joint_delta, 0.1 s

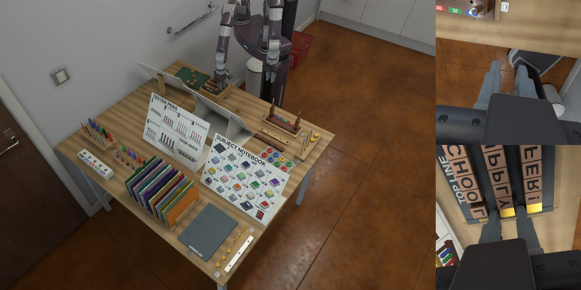R joints -49 51 29 60 0 40 111, 379 181 84, 0 0 -100, -89 -46 0, 24. L joints 63 0 22 128 -2 30 -36, 171 419 249, -2 0 -100, 43 -90 -1, 23. Torso joints 795. Base. Camera 1012 1646 1420, -24 -59 -77, -91 41 -3

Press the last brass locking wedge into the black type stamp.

R503466501520505509493509 L409560543477507420645500 B500500500
